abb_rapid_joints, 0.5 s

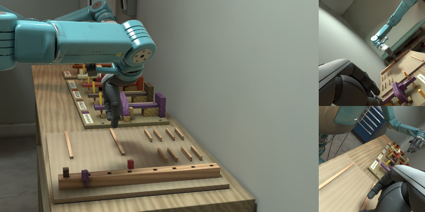R joints 98 75 -94 100 127 -72 -75, 428 -319 95, 0 5 -100, -4 100 5, 14, tips 15 26 125, 15 67 125, 6 43 74. L joints 61 42 -38 91 116 -69 -54, 515 125 163, 4 -53 -85, -7 84 -53, 5, tips 16 -37 125, 21 -56 125, 4 -57 125. Torso joints 271. Base. Camera 232 -1303 424, 29 92 -28, 96 -29 4
T_ROB_R: MoveAbsJ [98.1,74.5,-93.5,99.6,127.2,-72.2,-74.8], vmax, fine, tool0;
T_ROB_R: g_MoveTo 14.5;
T_ROB_R: Set_thumb [14.8,25.7,124.5];
T_ROB_R: Set_index [15.4,66.9,125.5];
T_ROB_R: Set_middle [6.1,43.4,73.6];
T_ROB_L: MoveAbsJ [60.6,41.9,-37.6,91.2,115.8,-68.8,-54.3], vmax, fine, tool0;
T_ROB_L: g_MoveTo 5.2;
T_ROB_L: Set_thumb [15.5,-36.6,124.8];
T_ROB_L: Set_index [21.0,-56.2,125.0];
T_ROB_L: Set_middle [3.6,-57.3,125.3];
Set_torso [271.5];
Set_base [0.0,0.0,0.0];

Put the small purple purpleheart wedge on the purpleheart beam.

T_ROB_R: MoveAbsJ [94.2,86.9,-91.2,91.9,128.9,-85.6,-94.2], vmax, fine, tool0;
T_ROB_R: g_MoveTo 12.9;
T_ROB_R: Set_thumb [14.9,27.2,124.5];
T_ROB_R: Set_index [15.2,66.2,125.4];
T_ROB_R: Set_middle [6.1,43.4,74.6];
T_ROB_L: g_MoveTo 5.8;
T_ROB_L: Set_thumb [15.6,-36.4,124.8];
T_ROB_L: Set_index [20.9,-56.4,125.0];
T_ROB_L: Set_middle [3.6,-57.8,125.8];
Set_base [0.0,0.2,0.0];
